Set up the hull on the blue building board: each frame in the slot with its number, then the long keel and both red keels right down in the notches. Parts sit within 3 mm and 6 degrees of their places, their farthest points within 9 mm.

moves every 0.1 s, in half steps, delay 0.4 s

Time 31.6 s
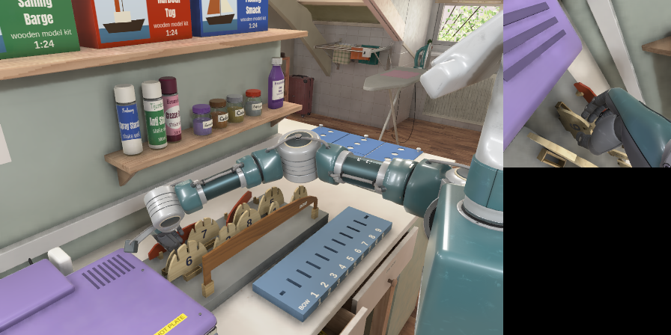C525 R451650451536591522431510571024t515527624i521566626m504567625r488567622l472569609e529582446

hold
hold
hold
hold
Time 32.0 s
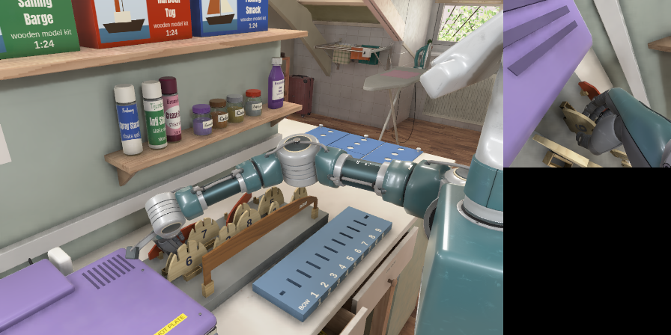C525 R451652451536591522431510571024t515527624i521566626m504567625r488567622l472569609e528583445

hold
Rt500505500i500494500m500495500r500495500l500495500
hold
Rt500505500i500494500m500495500r500494500l500495500
Rt500504500i500494500m500495500r500494500l500495500
Rt500504500i500494500m500495500r500495500l500495500
Rt500504500i500493500m500494500r500494500l500495500
Rt500504500i500493500m500494500r500494500l500494500
Rm500494500r500494500l500494500
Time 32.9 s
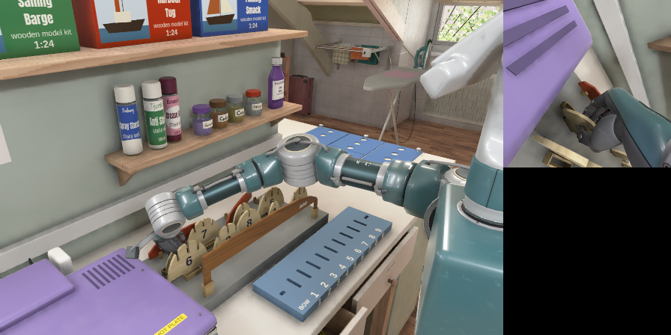C525 R451652451536591522431510571013t515533624i521560626m504561626r488561622l472564609e528583445

Rt500505498i500496498m500499499r500494500l500493500
Rt501515495i499492497m500498498
Rt502524490i499488494m500497497r500497499l501497500
Rt502525489i498485493m500496497r501496498
